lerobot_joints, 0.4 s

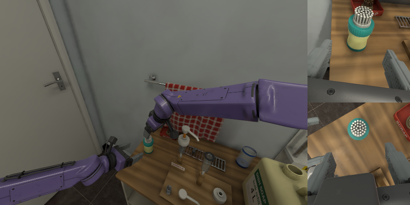R joints 151 9 40 97 132 51 173, 538 -14 209, 35 21 -91, 66 -75 8, 84. L joints 94 66 72 132 17 31 56, 511 86 101, 67 -61 -43, -67 -74 0, 84. Torso joints 564. Base. Camera 141 -3 590, 87 -3 -50, -3 -100 0
{"right_j1.pos": 151.2, "right_j2.pos": 8.6, "right_j3.pos": 39.7, "right_j4.pos": 97.0, "right_j5.pos": 132.1, "right_j6.pos": 51.2, "right_j7.pos": 173.3, "right_grip.pos": 89, "left_j1.pos": 93.6, "left_j2.pos": 65.9, "left_j3.pos": 72.0, "left_j4.pos": 131.6, "left_j5.pos": 17.3, "left_j6.pos": 30.8, "left_j7.pos": 56.4, "left_grip.pos": 90, "t1.pos": 563.9, "forward.pos": 0.0, "left.pos": 0.0, "turn_left.pos": 0.0}

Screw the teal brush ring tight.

{"done": true}
